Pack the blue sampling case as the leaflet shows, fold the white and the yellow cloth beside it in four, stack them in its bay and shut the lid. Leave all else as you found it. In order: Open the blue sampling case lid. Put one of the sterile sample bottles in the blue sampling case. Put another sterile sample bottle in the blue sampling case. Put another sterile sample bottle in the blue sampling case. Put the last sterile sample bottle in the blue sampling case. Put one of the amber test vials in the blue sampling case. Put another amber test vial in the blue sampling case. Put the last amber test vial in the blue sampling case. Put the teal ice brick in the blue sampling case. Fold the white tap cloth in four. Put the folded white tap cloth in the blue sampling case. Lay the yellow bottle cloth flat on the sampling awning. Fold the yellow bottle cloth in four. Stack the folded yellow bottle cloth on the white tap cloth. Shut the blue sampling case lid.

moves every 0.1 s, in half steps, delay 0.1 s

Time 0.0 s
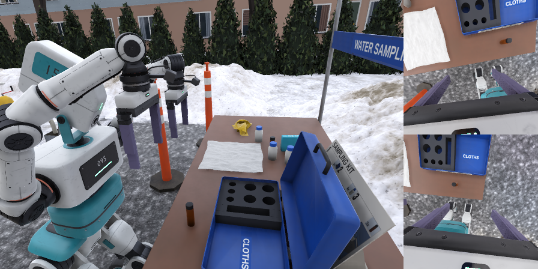C524 R462581390500600500475500403128e400549368 L475602475500600500475500403128e433555534

hold
E510500
E534499
E567498
E598498
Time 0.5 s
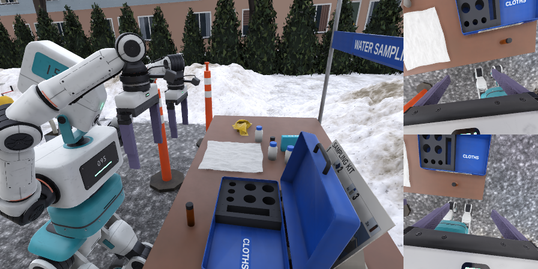C524 R462581390500600500475500403128e400549368 L475602475500600500475500403128e433555534

E618497
E621497
E607497
E577498
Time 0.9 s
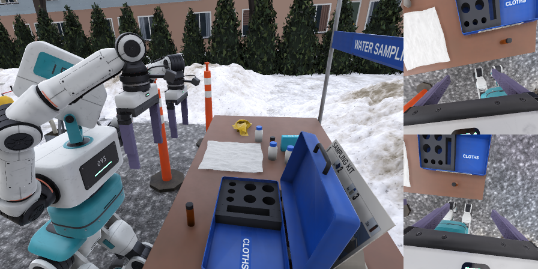C524 R462581390500600500475500403128e400549368 L475602475500600500475500403128e433555534

hold
hold
hold
hold
